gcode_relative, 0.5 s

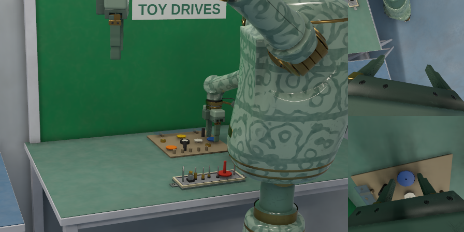R 112 -718 829, 0 0 -100, -35 94 0, 59. L 444 241 1336, 0 0 -100, 0 100 0, 110. Base. Camera 367 1529 1550, -4 -96 -27, -100 3 3

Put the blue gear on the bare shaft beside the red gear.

T1 G91 G1 X0.0 Y-0.4 Z-5.1
